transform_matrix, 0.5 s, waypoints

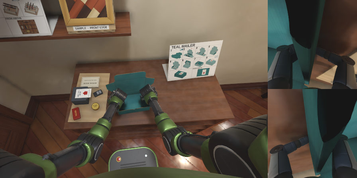R 539 -155 4, 22 24 -95, -12 97 22, 3, tips 0 -14 124, 12 6 129, -12 5 129. L 526 62 7, 25 -19 -95, -2 98 -20, 3, tips 0 14 124, 12 -6 128, -12 -6 129. Base. Camera 100 -13 960, 49 -5 -87, -11 -99 0
right matrix: -0.970 -0.116 0.215 0.539 -0.064 0.970 0.236 -0.155 -0.236 0.215 -0.948 0.004; gripper: 0.003; thumb: 0.000 -0.014 0.124; index: 0.012 0.006 0.129; middle: -0.012 0.005 0.129
left matrix: -0.969 -0.020 0.247 0.526 -0.069 0.979 -0.191 0.062 -0.238 -0.202 -0.950 0.007; gripper: 0.003; thumb: 0.000 0.014 0.124; index: 0.012 -0.006 0.128; middle: -0.012 -0.006 0.129
base: 0.000 0.000 0.000

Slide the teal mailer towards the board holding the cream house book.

right matrix: -0.968 -0.118 0.220 0.539 -0.066 0.971 0.231 -0.151 -0.241 0.209 -0.948 0.003; gripper: 0.000; thumb: 0.000 -0.002 0.116; index: 0.012 -0.001 0.128; middle: -0.012 -0.006 0.121
left matrix: -0.967 -0.018 0.254 0.527 -0.069 0.979 -0.191 0.063 -0.245 -0.202 -0.948 0.007; gripper: 0.000; thumb: 0.000 0.001 0.115; index: 0.012 0.002 0.124; middle: -0.012 0.004 0.123
base: 0.000 0.001 0.000
